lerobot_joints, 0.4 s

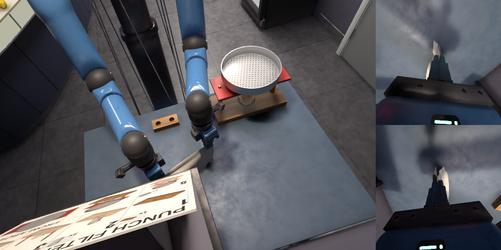R joints -16 20 80 0 -93 -93, 566 -73 124, 12 4 -99, -94 -32 -13, 2. L joints -14 7 98 -4 -99 -58, 495 130 127, 12 4 -99, 94 32 12, 2. Torso joints 813. Base. Camera 872 53 886, -54 3 -84, 26 95 -13
{"right_j1.pos": -16.2, "right_j2.pos": 19.7, "right_j3.pos": 80.3, "right_j4.pos": 0.5, "right_j5.pos": -92.6, "right_j6.pos": -92.9, "right_grip.pos": 2, "left_j1.pos": -13.7, "left_j2.pos": 7.2, "left_j3.pos": 98.0, "left_j4.pos": -3.8, "left_j5.pos": -99.0, "left_j6.pos": -58.0, "left_grip.pos": 2, "t1.pos": 812.9, "forward.pos": 0.0, "left.pos": 0.0, "turn_left.pos": 0.0}

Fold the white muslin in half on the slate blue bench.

{"right_j1.pos": -15.7, "right_j2.pos": 7.4, "right_j3.pos": 90.5, "right_j4.pos": 0.8, "right_j5.pos": -83.8, "right_j6.pos": -94.1, "right_grip.pos": 0, "left_j1.pos": -20.8, "left_j2.pos": -2.9, "left_j3.pos": 103.1, "left_j4.pos": -8.8, "left_j5.pos": -89.3, "left_j6.pos": -50.0, "left_grip.pos": 6, "t1.pos": 813.0, "forward.pos": 0.1, "left.pos": 0.0, "turn_left.pos": 0.0}
